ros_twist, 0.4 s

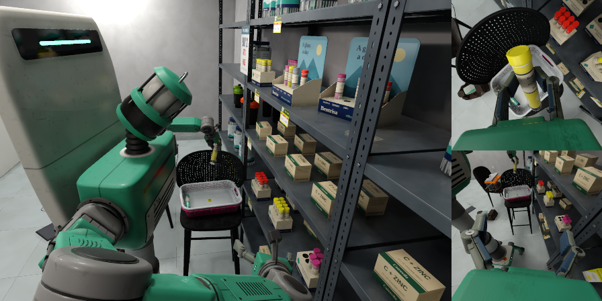R 416 -167 1233, -13 93 -35, 97 4 -25, 116. L 178 785 1102, 17 51 -84, 97 -24 4, 26. Base. Camera 365 -705 1742, -8 91 -40, 100 9 1

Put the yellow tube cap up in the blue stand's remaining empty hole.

right_twist: {linear: {x: 0.000, y: 0.000, z: 0.000}, angular: {x: 0.00, y: 0.00, z: 0.00}}
right_gripper: {position: 0.116}
left_twist: {linear: {x: 0.099, y: -0.022, z: 0.208}, angular: {x: 0.42, y: -0.07, z: -0.36}}
left_gripper: {position: 0.001}
cmd_vel: {linear: {x: 0.000, y: 0.000}, angular: {z: 0.000}}
